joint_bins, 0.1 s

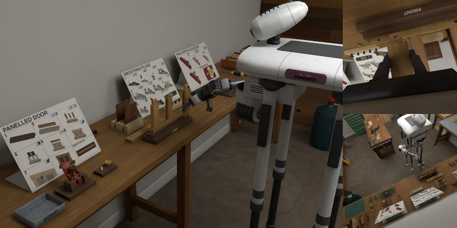R joints 103 97 -93 140 -128 46 -124, 673 -178 151, 77 -1 -64, 2 100 0, 45. Torso joints 664. Base. Camera -294 1428 931, 51 -76 -41, -83 -55 0

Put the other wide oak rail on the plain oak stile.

128 128 128 128 128 128 128 80 128 128 117 128
